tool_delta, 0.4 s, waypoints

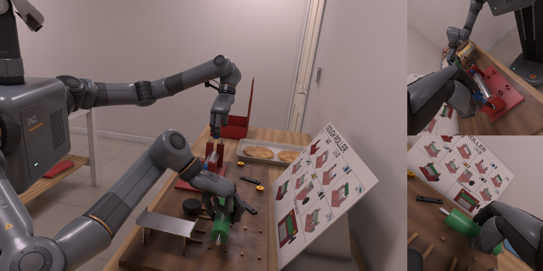R 78 424 606, 19 98 -5, 96 -20 -20, 32, tips 16 22 123, 26 70 125, 6 71 124, -13 42 57. L 70 329 994, 2 100 -1, 26 0 97, 16, tips 17 -28 123, 25 -61 125, 6 -61 125, -13 -42 56. Camera 509, 2 33 94, 100 -7 0

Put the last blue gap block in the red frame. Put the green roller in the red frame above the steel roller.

R500500500499500500485t508551473i497469488m500473488r500499501 L502502512500501500485t502485495i499509497m500507497r500500500
